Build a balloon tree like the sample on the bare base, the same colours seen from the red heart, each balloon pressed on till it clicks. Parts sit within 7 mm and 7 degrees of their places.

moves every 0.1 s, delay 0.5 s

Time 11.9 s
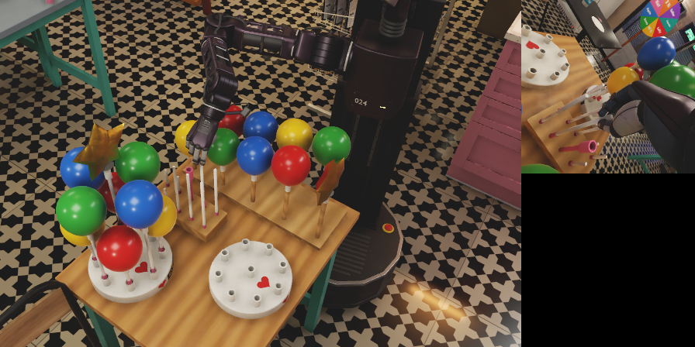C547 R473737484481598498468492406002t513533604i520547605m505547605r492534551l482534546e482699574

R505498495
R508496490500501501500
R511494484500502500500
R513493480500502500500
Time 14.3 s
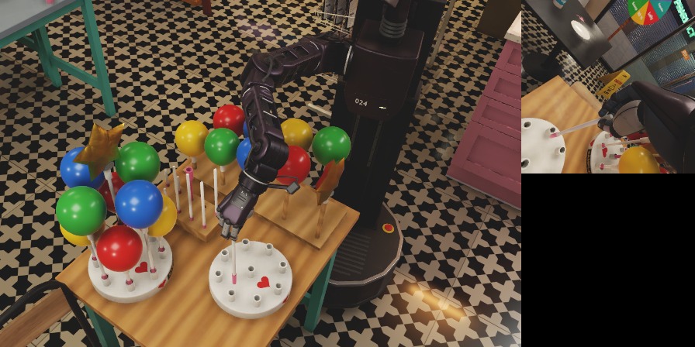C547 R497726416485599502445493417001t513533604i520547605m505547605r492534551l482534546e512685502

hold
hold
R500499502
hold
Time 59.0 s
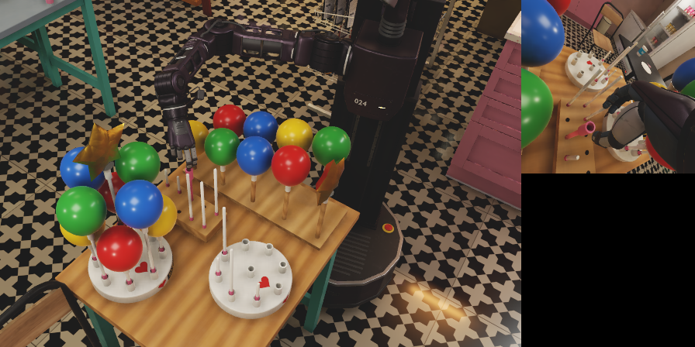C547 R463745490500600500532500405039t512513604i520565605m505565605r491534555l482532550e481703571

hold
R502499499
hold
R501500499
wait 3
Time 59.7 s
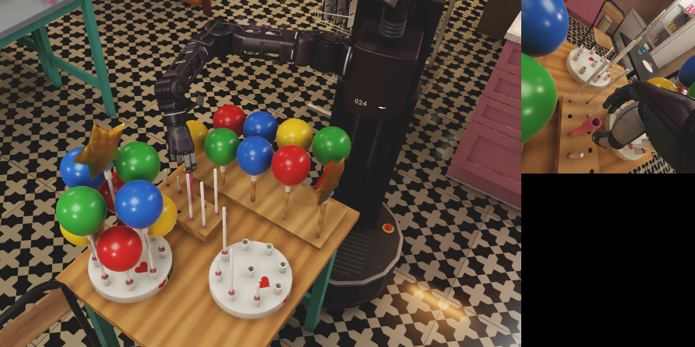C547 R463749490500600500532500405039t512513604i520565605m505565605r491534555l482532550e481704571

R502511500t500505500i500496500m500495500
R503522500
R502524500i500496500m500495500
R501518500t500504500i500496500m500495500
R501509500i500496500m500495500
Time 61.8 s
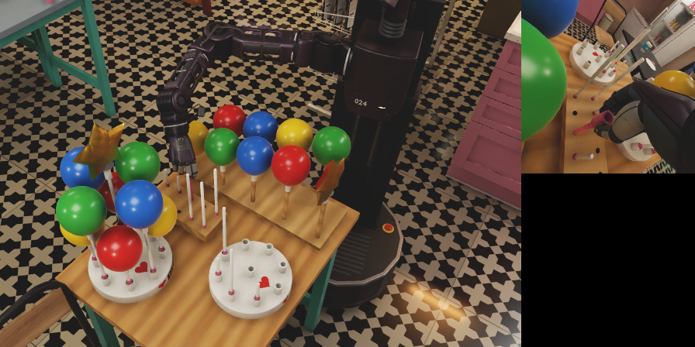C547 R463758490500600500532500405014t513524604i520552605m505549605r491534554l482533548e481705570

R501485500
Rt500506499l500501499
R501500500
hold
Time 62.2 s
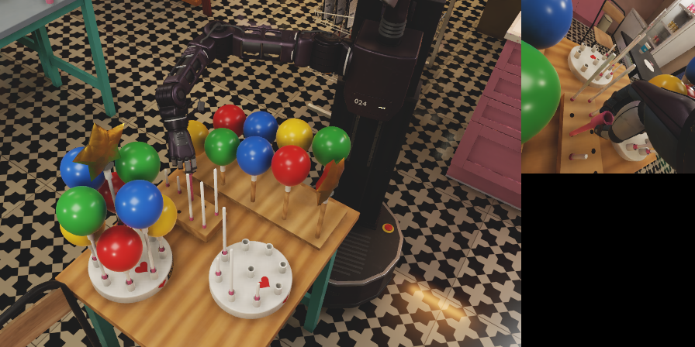C547 R463752490500600500532500405014t513523605i520552605m505549606r492534551l482533547e481705571

R503494498t500507498r500500499e501495498
R506483494
R513474486
R519469478t499507498m500496498
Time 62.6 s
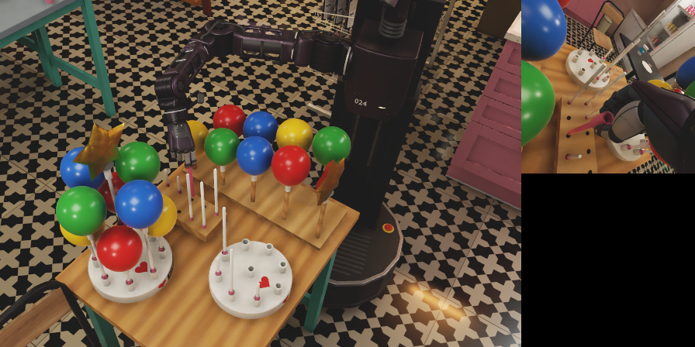C547 R463747490500600500532500405014t513523605i520552605m505549606r492535551l482534546e481704571

R525467470l501500499
R529469464500500501500
R533473460
R535478459500500501500e506481463
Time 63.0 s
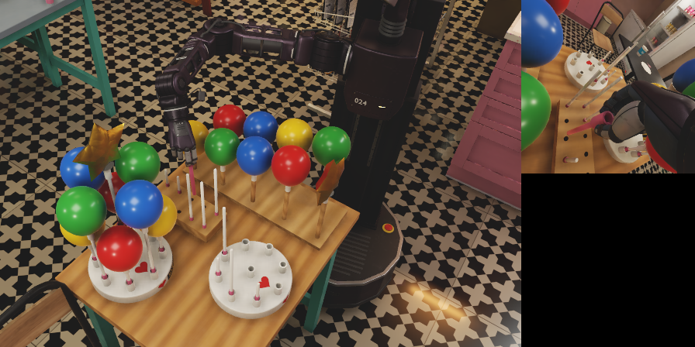C547 R465743488500600500532500405014t513524605i520552605m505549606r492535550l482534546e481702570

R534485458500500501500
R535489457500500501500
R535497457501500501500
R535502456500500501500
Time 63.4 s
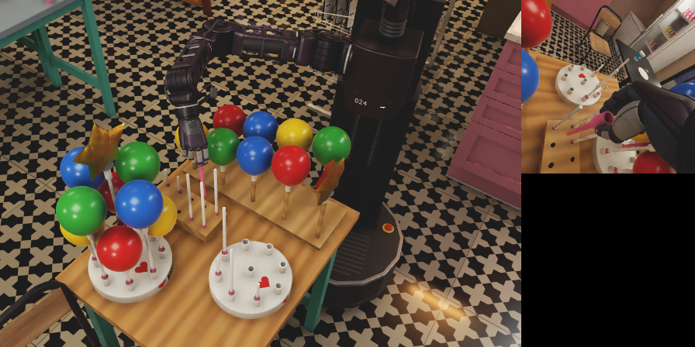C547 R473731477499600500532500405014t513524604i520552605m505549605r492535550l482534545e481697561

R535509456e518496459
R534516457499500501500e520499460
R530522463
R526529468
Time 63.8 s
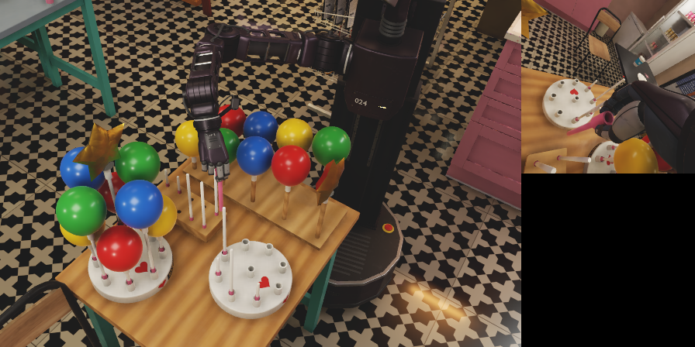C547 R488724456498600501532502405014t513524604i520552605m505549605r492535550l482534545e484690544

R519530477
R512527487
R506519495
hold
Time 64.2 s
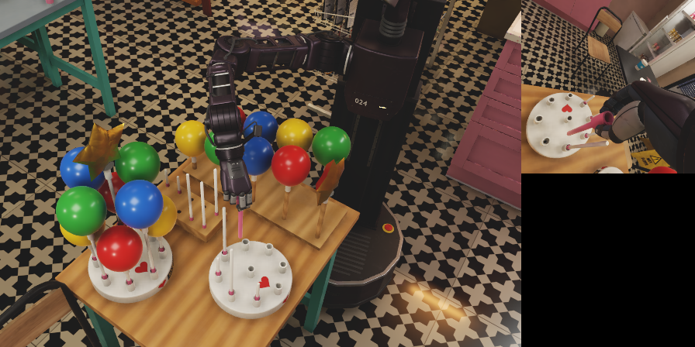C547 R501729438497600502532503405014t513524604i520552605m505549605r492535550l482534545e491688527

hold
R501499501
hold
hold
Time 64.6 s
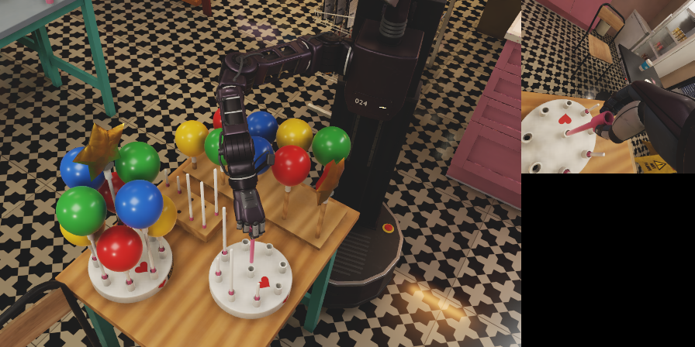C547 R507741429497600501532502405014t513524604i520552605m505549605r492535550l482534545e496693516

hold
R501499501t501507499i500498500m500495498
hold
R501499501
hold
R501499501
hold
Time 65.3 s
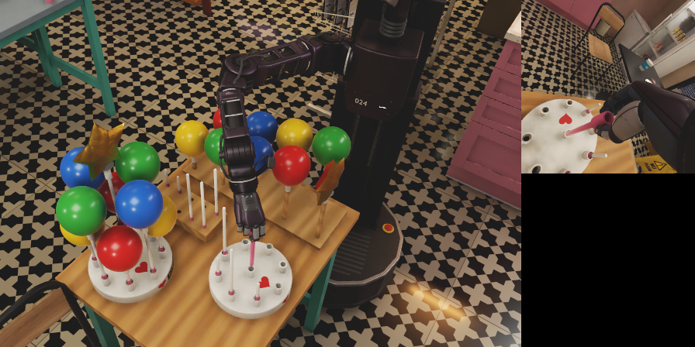C547 R507742428497600501532502405014t513524604i520552605m505549605r492535550l482534545e496694516

R502500501
R503501501
R503501500
R503502500
R503504499
R502507499
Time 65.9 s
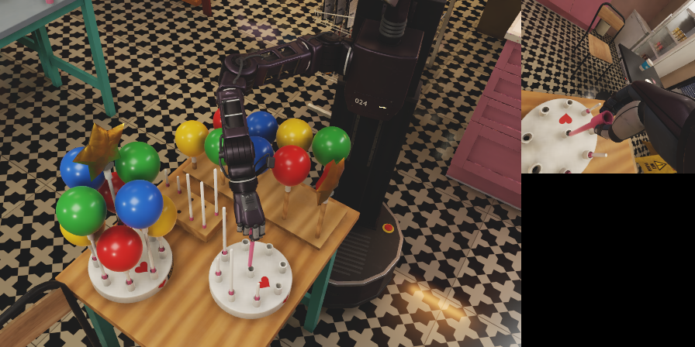C547 R507742429497600501532502405014t514524605i520552605m506549605r492535550l482534545e496694516

R500511499500500499500
R499514499
R499510500
R500504500500500500500
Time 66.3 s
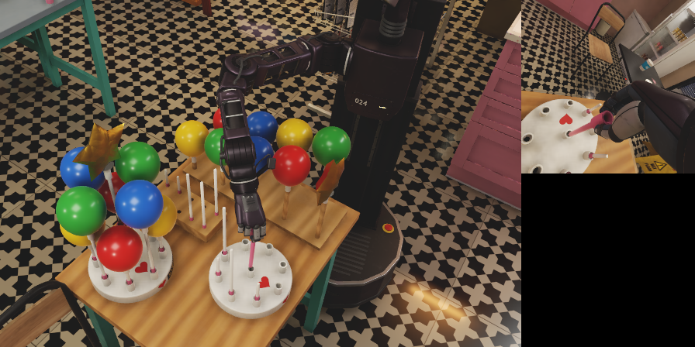C547 R508743428497600501532502405014t514524605i520552606m506549605r492535550l482534545e496695516

hold
hold
R501503502e499500502
R500506502499500499500e498501503
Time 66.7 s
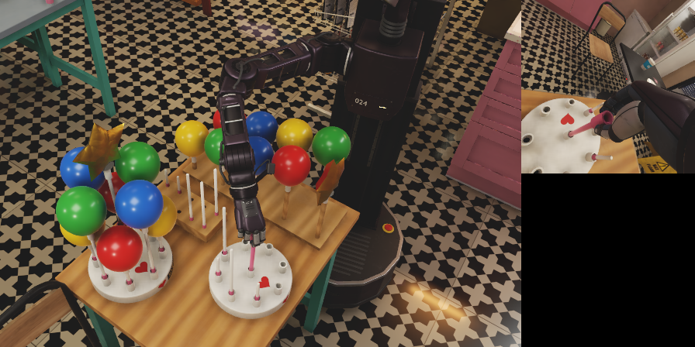C547 R508747428498600501532502405014t514524605i520552606m506549605r492535550l482534545e496697515

R500508502
R501507502
hold
R501501501
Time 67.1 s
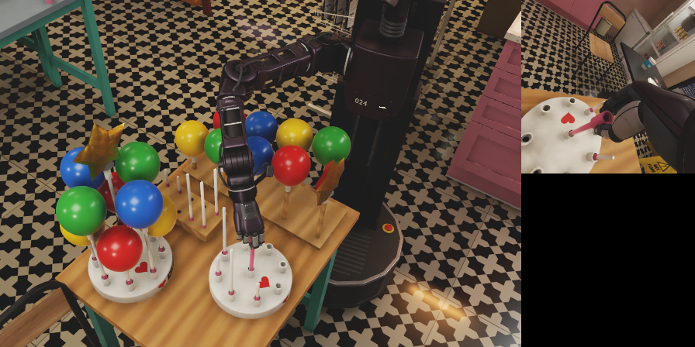C547 R507748428498600501532502405014t514524605i520552606m506549605r492535550l482534545e496698515

hold
hold
Rt499505499m499496499
Rt500502500i500499500m500499500
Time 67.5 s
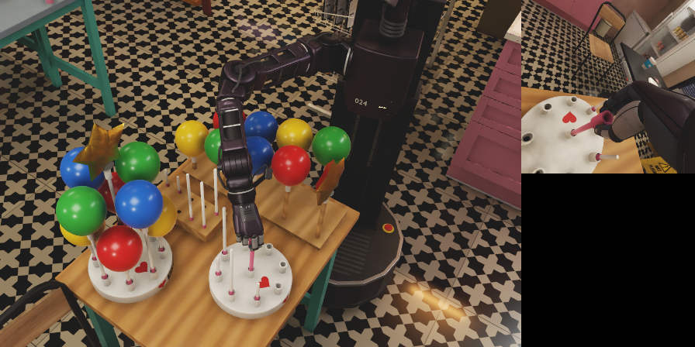C547 R507752428499600500532501405014t514524605i520552606m506549605r492535550l482534545e496699515

Rt500499500i500501500m500501500
Rt500497500i500504500m501503500
Rt500495500i500506500m500505500
Rt500491499i500509500m500513499r500500502l500500501
Rt500495500r500498503
Rm500507500
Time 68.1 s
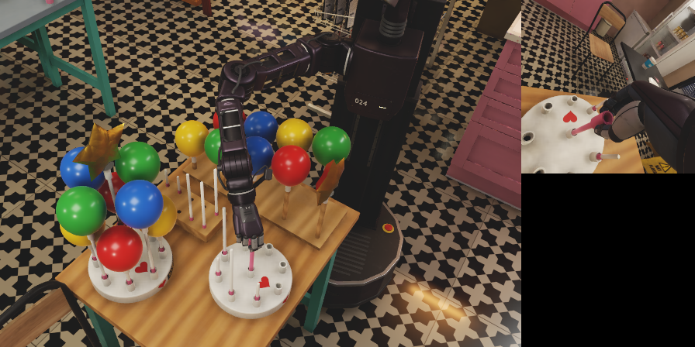C547 R507752428499600500532501405015t513523605i520552606m505549606r492535550l482534545e496699515

Rt499500500r500499503l500500501
Rl500500501
Rl500500501
Rr500501501l500500501
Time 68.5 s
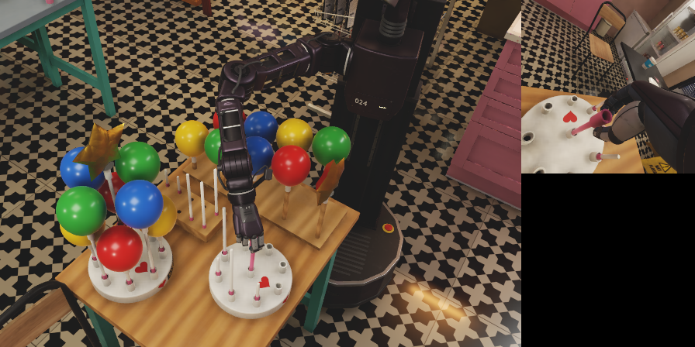C547 R507752428499600500532501405026t513518605i520558606m506555606r492535550l482534545e496699515

Rl500500501
Rr500501501l500500501
Rr500500501l500500501
Rl500500501
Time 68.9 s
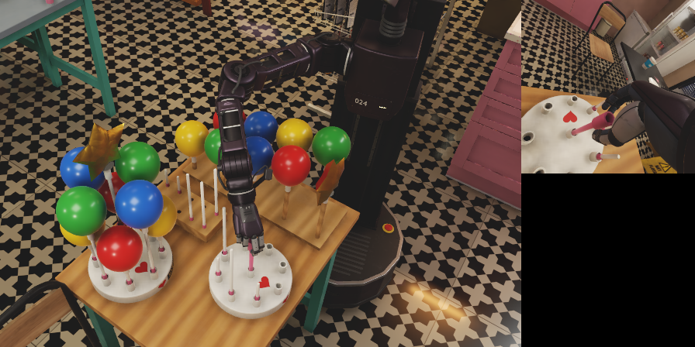C547 R507752428499600500532501405034t513516605i520562606m506562606r492533554l482534547e496699515

R501498501l501499502
R501489501
R501479501
R501470501499500501500
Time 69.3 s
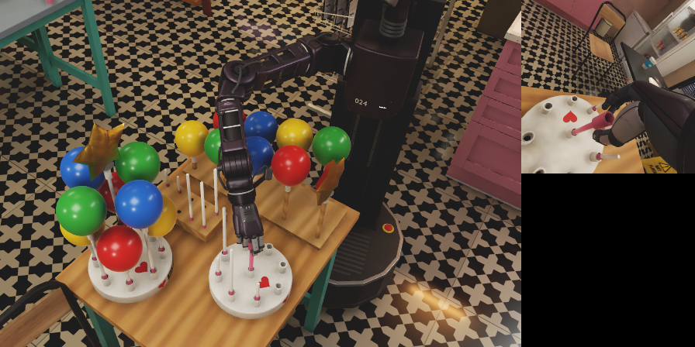C547 R507752428499600500532501405034t512516605i520562606m506562606r492534555l482534548e496699515

R501466504498500501500
R498465513498500502500
R493467523498500503500e487481525
R486469534497500503500e482481536
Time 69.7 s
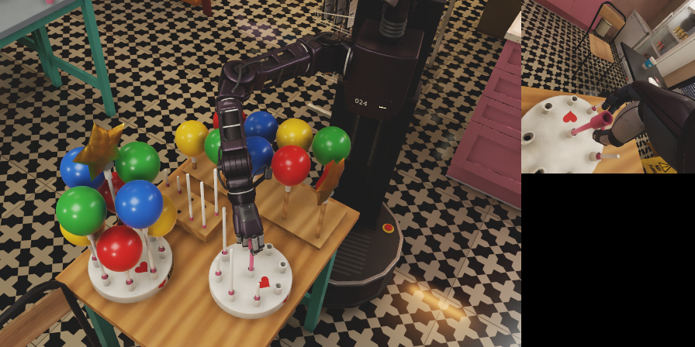C547 R507751428499600500532501405034t512516605i520562606m506562606r492534556l482533550e496699515

R481475540497500503500e479490544
R475482543497500503500e479498546
R470489542497500503500
R466498540497500503500
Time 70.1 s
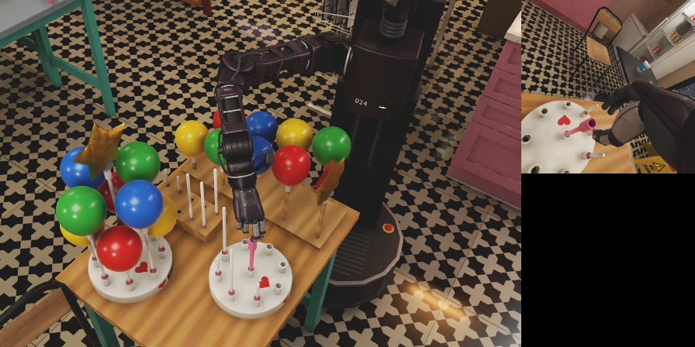C547 R507738430497600498532499405034t512516605i520562606m506562606r492534556l482533550e494693519

R464505537497500503500
R465511531498500503500
R467515525498500503500
R474515517
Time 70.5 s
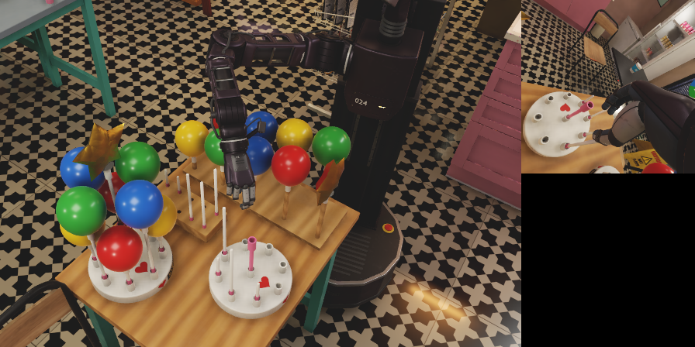C547 R499727446493600494532496405034t512516605i520562606m506562606r492534556l482533550e487688536

R481513511499500501500
R490507505
hold
R501500500500501501500
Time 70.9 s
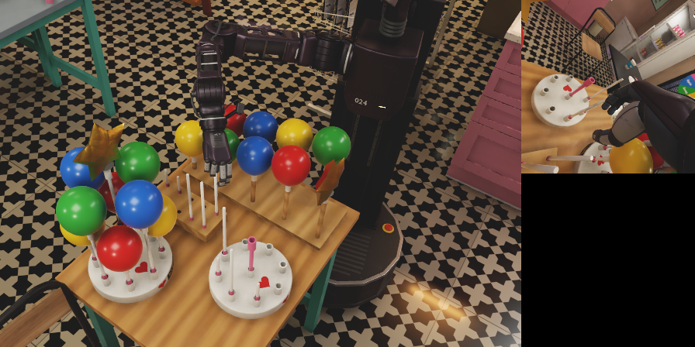C547 R484729462488599489532494406034t512516605i520562606m506562606r492534556l482533550e482693553

hold
hold
R501506498t500505500i500495500m500495500
R500513497t501516496i499492498m499492497r500500499l500500499
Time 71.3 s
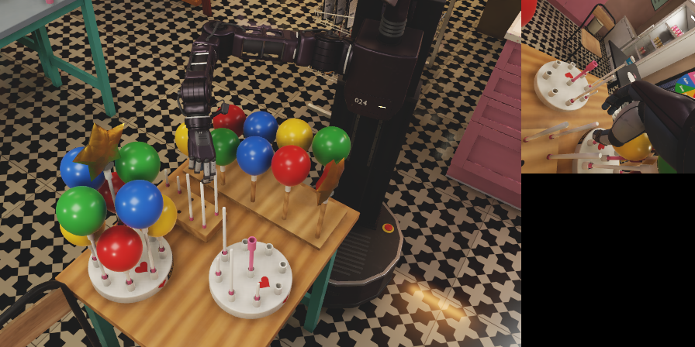C547 R476734467487598487532492406034t512516605i520562606m506562606r492534556l482533550e481697559

R500517497500499500500t500505500i500496500m500496500r499500500l500500501
R499516498t502519495i499490498m499491497r500500499l500500499
R499514498t500498501i500501501m500500501r500501500l500500501e500502499
R500511499t500494501m500502500r501500500e500501498
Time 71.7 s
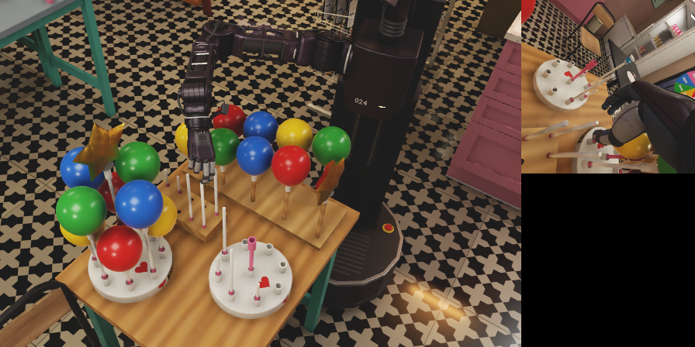C547 R475734467486598487532493405034t512516605i520562606m506562606r492534556l482533550e481697559

R501506499m500505502
Rm500503501
Ri500501500r499500500
hold
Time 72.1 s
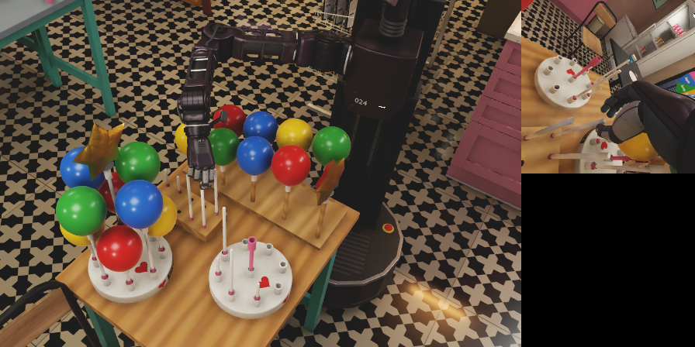C547 R475740466486598487533493406015t513527603i520555605m505555605r491534555l482533550e481699558

hold
hold
Rt500505500i500494500m500495500
hold
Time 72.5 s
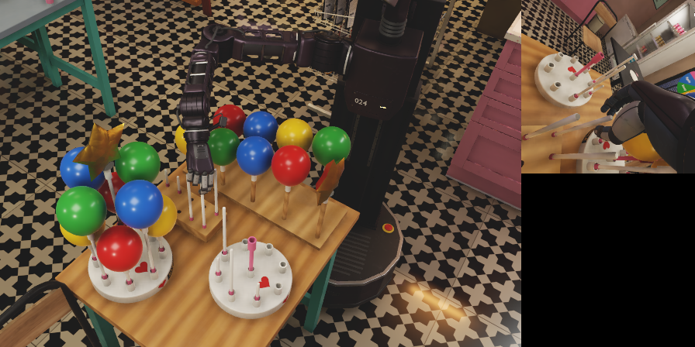C547 R474743465486598487532492406022t513522604i520557606m505557605r492534555l482533550e481699558

Ri500494500m500494500
Rt500504500i500494500m500494500
Rt500504500i500495500m500494500
hold
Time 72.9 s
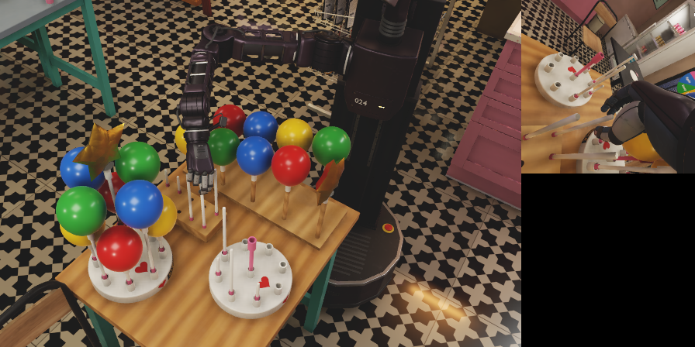C547 R475743465486598487532492406024t513521604i520557605m505558605r491534555l482533551e481699558

Rt500504500
Rt500503499i500498499m500498499l500500499
Rt500504499i500497499m500497499r500500498l500500498
Ri500496499
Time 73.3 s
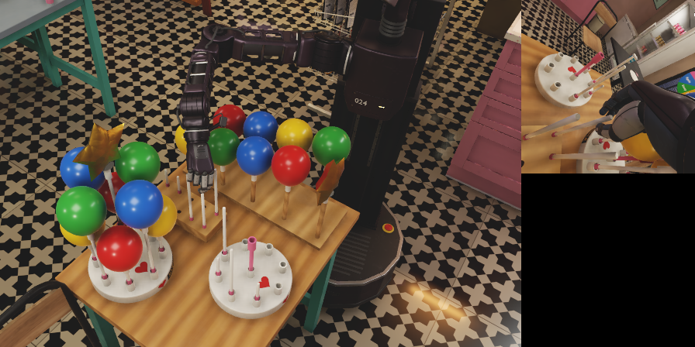C547 R475743465486598487532492406012t513526604i520550606m505551606r491534555l482533551e481699558

Rr500500497l501500498
Rl501500498
Rt500503499
R501498500t500504499r500501499
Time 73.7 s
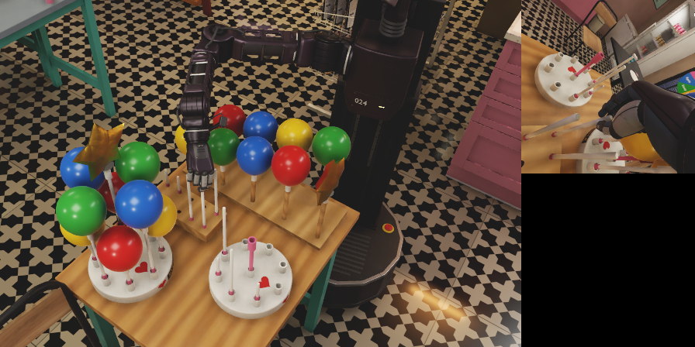C547 R475743465486598487532492406004t513530604i520547606m505547606r491534555l482533551e481699558

R501491500r500501499l500501499
R501481500
R501473501
R501470501
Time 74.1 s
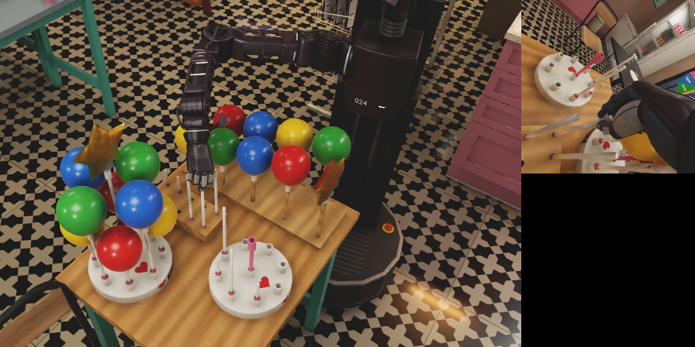C547 R475743465486598487532492406001t513531604i520545605m505545605r491534553l482533548e481699558

R501479500
hold
hold
hold
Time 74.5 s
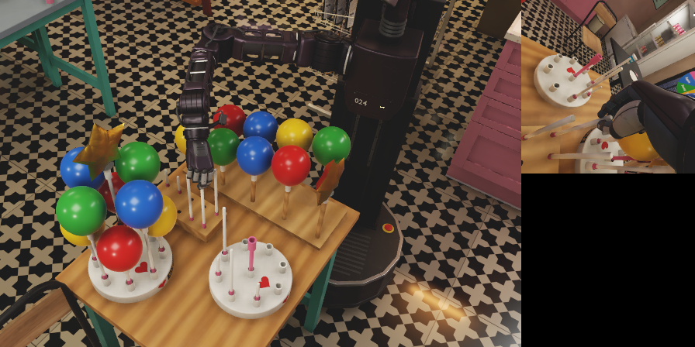C547 R474740465486598487532493406001t513531604i520545605m505545605r491534551l482534546e481698558

hold
Rt502503499i499497499m500498499
R504498500
R509496499500498499500
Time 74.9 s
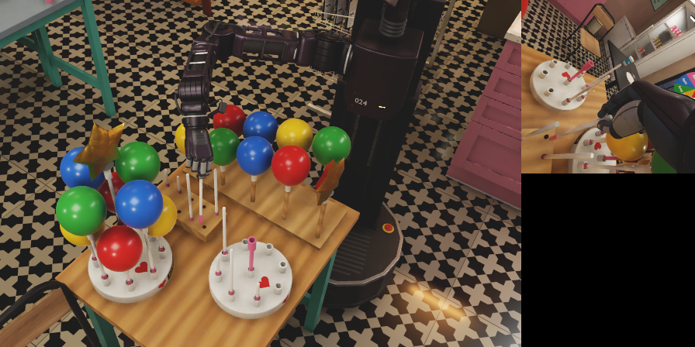C547 R474732465486598487532492406001t513531604i520545605m505545605r491534551l482534546e481696557

R514494496500496499500
R518493494500495500500e501495493
R523491491500494500500e502493490
R530489487499492499500e503492486
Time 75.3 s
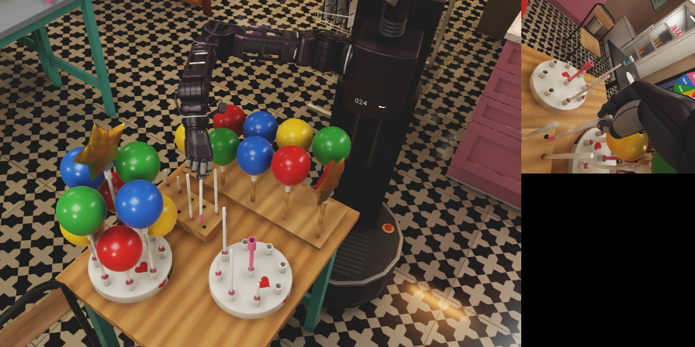C547 R474732465486598487532492406001t513531604i520545605m505545605r491534551l482534546e481696557

R536489483500490499500e505490480
R539489479500488499500
R542490474500487499500
R542492471500487498500
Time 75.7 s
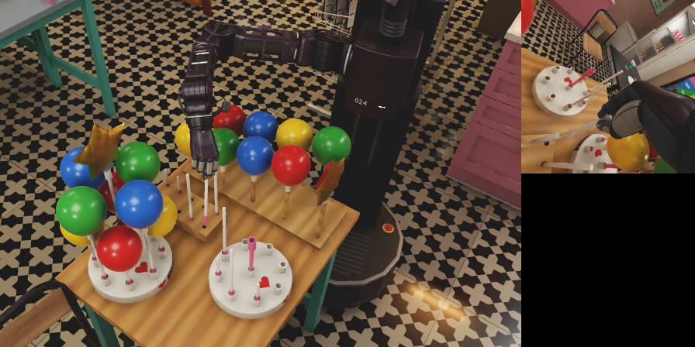C547 R479730464487598487537492407001t514531604i520545605m505544605r491534551l482534546e481695556

R541494467500487499500
R539497465500487499500
R536499463500488499500e522499456
R532501463500491499500e525499457
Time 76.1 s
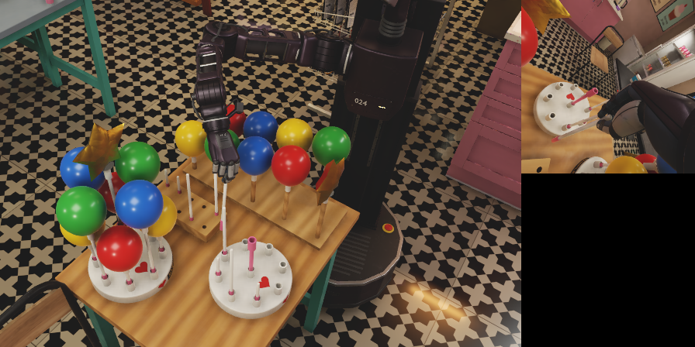C547 R490726458490598485547492412001t514531604i520545605m505544605r491534551l482534546e483691548

R528503465500492499500e527501459
R524504467500493499500t500504499e528506463
R520504471500495500500
R515504478
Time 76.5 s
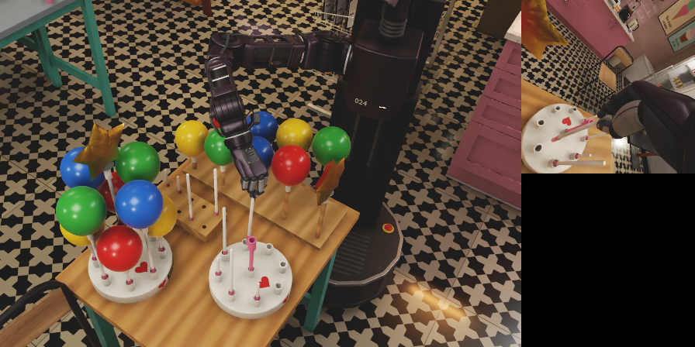C547 R509723442495599484564491424001t514531604i520545605m505544605r491534551l482534546e489690531

R510503484499499500500
R507502487
R505502492
R503501497
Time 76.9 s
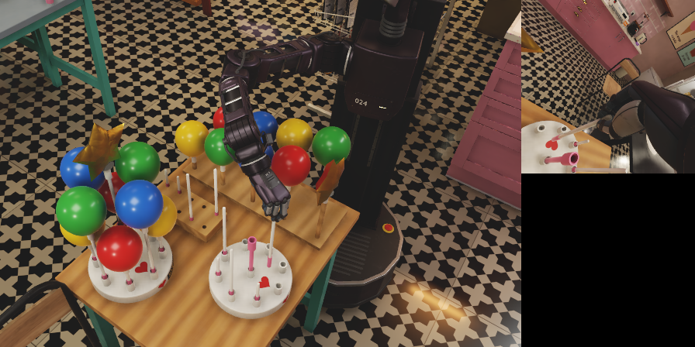C547 R519724428499599485573491432001t514531604i520545605m505544605r491534551l482534546e499690513

hold
R501499501
hold
hold
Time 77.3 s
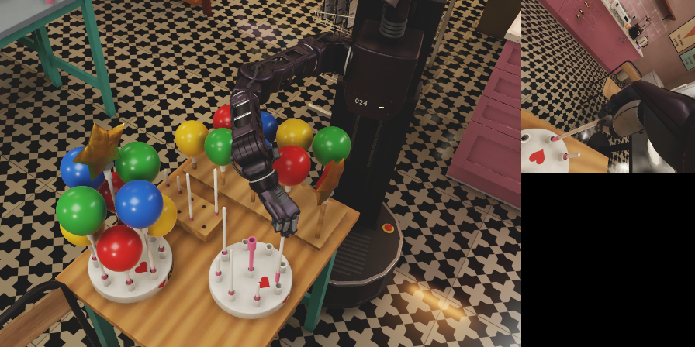C547 R524726418500599484575490435001t513531604i520545605m505544605r491534551l482534546e507692504

R501500501
R501501502
R501501503
R501501502
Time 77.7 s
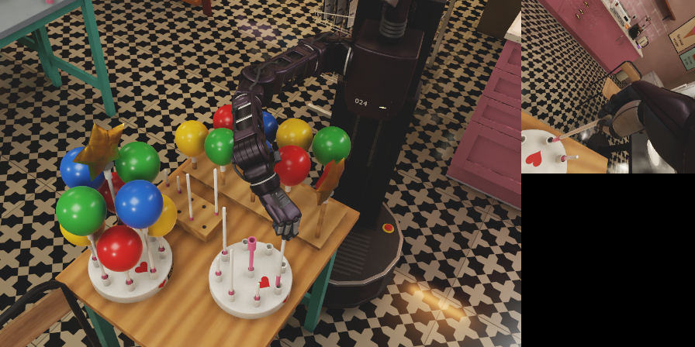C547 R524727417500599484575490435001t513531604i520545605m505544605r491534551l482534546e508693503

R502501502
R502501502
R502501503m500500501
hold
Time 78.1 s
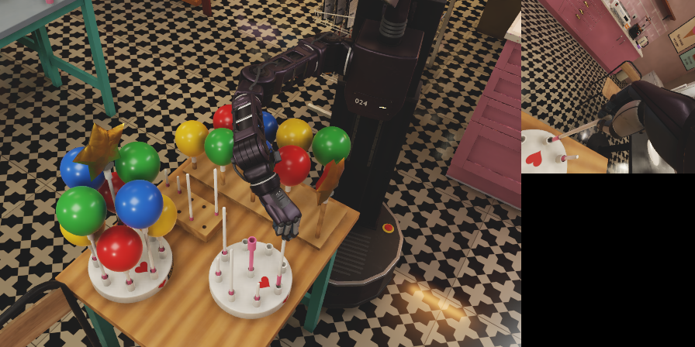C547 R524727417499599484575490435001t513531604i520545605m505544605r491534551l482534546e508693503

hold
Rt500502499m500499499
hold
Rt500501499i499498499
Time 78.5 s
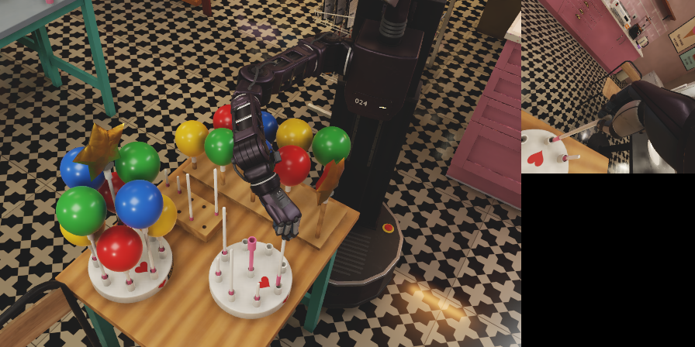C547 R524728418500599484575490435001t513531604i520545605m505544605r491534551l482534546e507693504

R501500500t500503500r500500501l500499501
R502500498t500504499
R502500497r500501500
R502499496t501504499i500497500r500500499l501500499
